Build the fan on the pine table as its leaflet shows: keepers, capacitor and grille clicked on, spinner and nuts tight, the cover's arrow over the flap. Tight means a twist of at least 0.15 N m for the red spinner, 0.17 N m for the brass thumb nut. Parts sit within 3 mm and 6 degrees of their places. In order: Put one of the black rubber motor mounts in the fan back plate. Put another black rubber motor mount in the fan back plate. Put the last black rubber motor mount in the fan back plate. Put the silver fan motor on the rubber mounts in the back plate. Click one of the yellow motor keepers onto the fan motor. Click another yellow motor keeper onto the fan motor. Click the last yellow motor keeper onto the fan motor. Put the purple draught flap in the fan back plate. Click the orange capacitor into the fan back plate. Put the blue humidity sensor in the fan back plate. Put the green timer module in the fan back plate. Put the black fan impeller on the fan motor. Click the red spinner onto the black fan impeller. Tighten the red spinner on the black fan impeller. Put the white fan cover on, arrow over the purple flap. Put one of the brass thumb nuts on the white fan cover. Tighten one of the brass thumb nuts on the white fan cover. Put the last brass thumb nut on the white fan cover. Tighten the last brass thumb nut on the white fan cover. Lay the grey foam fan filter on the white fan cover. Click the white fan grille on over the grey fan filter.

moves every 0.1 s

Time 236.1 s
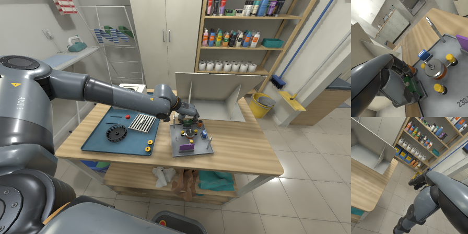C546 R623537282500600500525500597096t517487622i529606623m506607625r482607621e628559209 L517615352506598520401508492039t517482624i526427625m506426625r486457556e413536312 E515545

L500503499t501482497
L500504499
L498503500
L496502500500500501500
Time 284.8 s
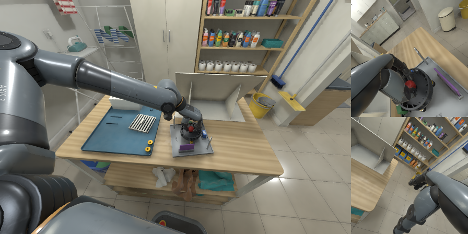C546 R623537282500600500525500597096t517487622i529606623m506607625r482607621e628560210 L519608335499600501400499503017t517471623i525438623m506437624r486458557e417524311 E515545

L500499501499526499500t500490497i500503499m500505498
L500498500499525499500t501500500i500499500m500499500
Lt500501500i500499500
L502498499499496500500t500502500i500498500m500499500
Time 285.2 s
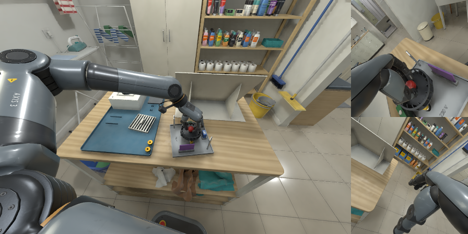C546 R623536282500600500525500597096t517487622i529606623m506607625r482607621e628559209 L519608335500600500404500529020t518473623i525437623m506435624r486458556e417532313 E515545

L502499500500481500500t499501500i500498500m500498500r500501500
L501499501500474500500t499502500i500497501m500496500e497477491
L501499500500472500500t500502499i500498500
L501500500500471500500i500499500e496489493
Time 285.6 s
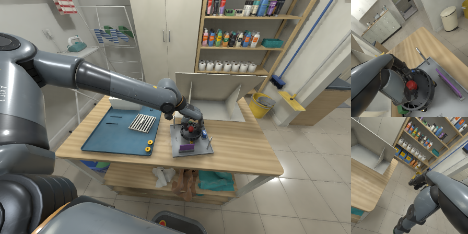C546 R623537282500600500525500597096t517487622i529606623m506607625r482607621e628560209 L519608335499600500400499490026t517475623i525434623m506432624r487458556e416525310 E515545

L501501499499470500500t500501500e490512498
L500501499499468500500m500499500r500500501e487528502
L499500501501467499500t500501501i500499501r500501504e488534503
L500500502501462499500i500497501m500499500r500501505
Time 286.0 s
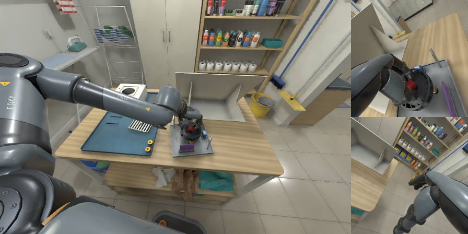C546 R623536282500600500525500597096t517487622i529606623m506607625r482607621e628559209 L519608335500600500417499445028t517477623i525433624m506431624r487459559e412533310 E515545

L501499502500453500500t499501500i500497501m500499500r500500507
L502499501500448500500i500497500r500501506
L502500501501447500500i500498500r500500505
L500501502500447500500
